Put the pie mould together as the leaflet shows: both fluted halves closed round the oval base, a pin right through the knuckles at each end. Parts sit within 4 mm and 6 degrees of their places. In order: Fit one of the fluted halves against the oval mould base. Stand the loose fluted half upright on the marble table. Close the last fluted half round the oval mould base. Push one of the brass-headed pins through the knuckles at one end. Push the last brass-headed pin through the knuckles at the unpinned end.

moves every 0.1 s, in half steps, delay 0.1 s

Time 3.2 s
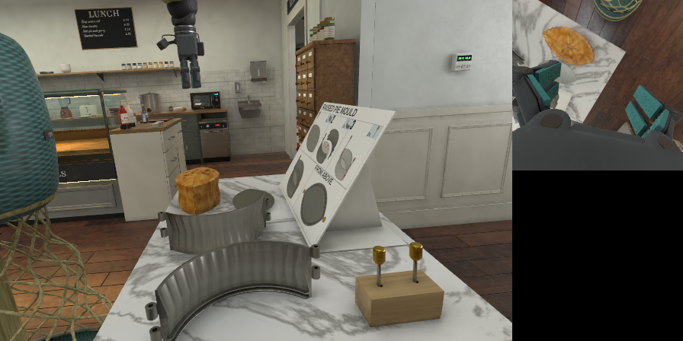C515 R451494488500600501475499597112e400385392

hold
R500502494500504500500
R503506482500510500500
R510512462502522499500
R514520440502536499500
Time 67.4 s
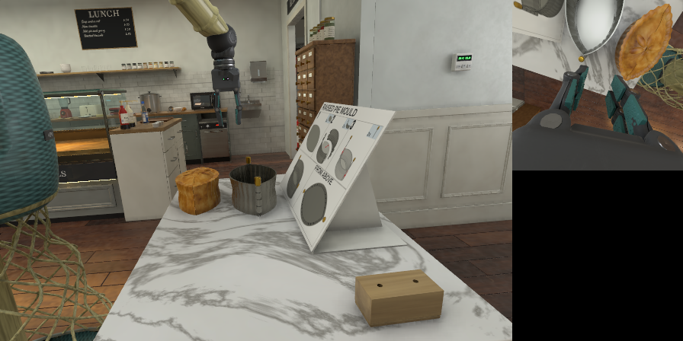C515 R479519484501600500401501486042e416396403

hold
hold
hold
hold
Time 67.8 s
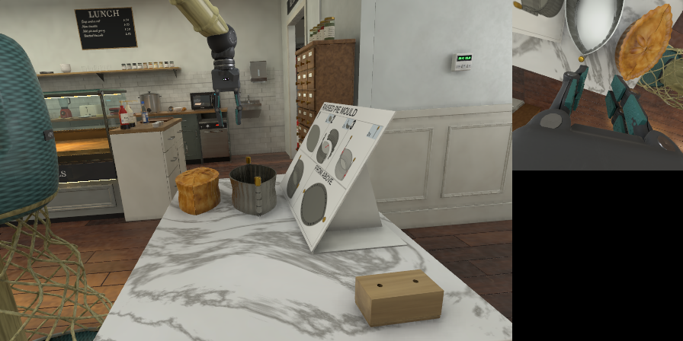C515 R479519484501600500401501486042e416396403

hold
hold
hold
hold
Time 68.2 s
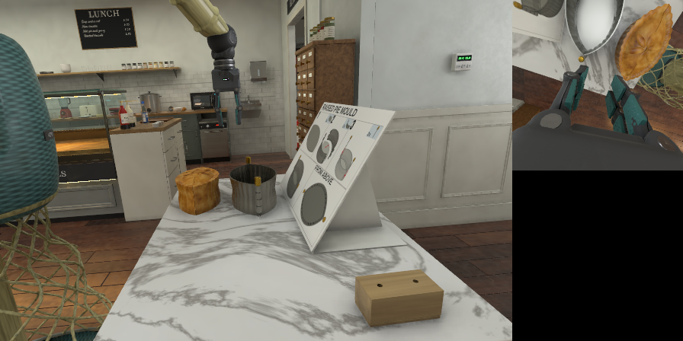C515 R479519484501600500401501486042e416396403

done
